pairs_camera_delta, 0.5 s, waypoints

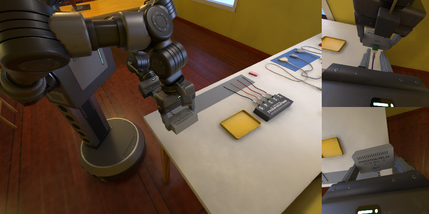R 65 40 513, 22 76 61, -83 47 -29, 90. L 28 -4 543, 55 80 -24, -83 48 -30, 27. Camera 556, -5 -69 -72

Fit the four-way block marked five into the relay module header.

R: position x=+8 y=+7 z=+3 rotation rx=+0.4 ry=-8.3 rz=-6.6 grip=-10 | L: position x=-39 y=-85 z=+39 rotation rx=+0.3 ry=-0.2 rz=-0.3 grip=+34
